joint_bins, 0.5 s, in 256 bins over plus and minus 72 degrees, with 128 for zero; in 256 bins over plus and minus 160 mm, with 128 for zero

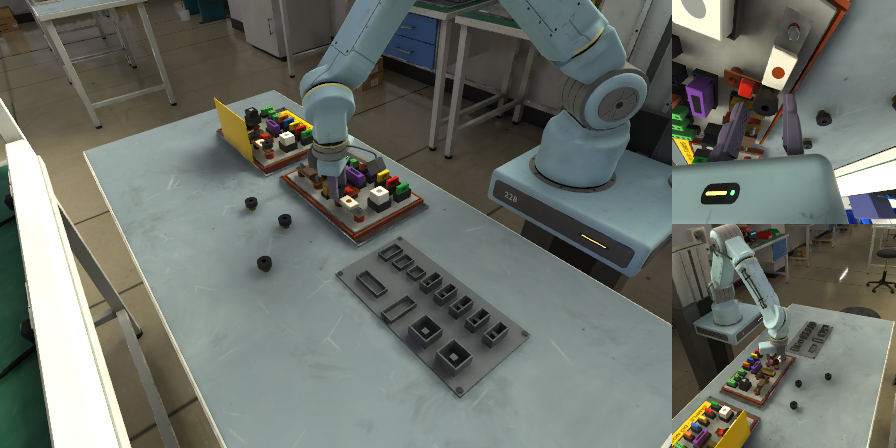R joints 34 40 12 103 -24 45 27, 523 -223 66, 0 0 -100, 80 60 0, 41. Torso joints 491. Base. Camera 871 320 533, -41 -64 -65, -81 58 -6

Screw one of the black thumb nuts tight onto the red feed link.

147 129 154 136 101 129 45 145 127 128 128 128
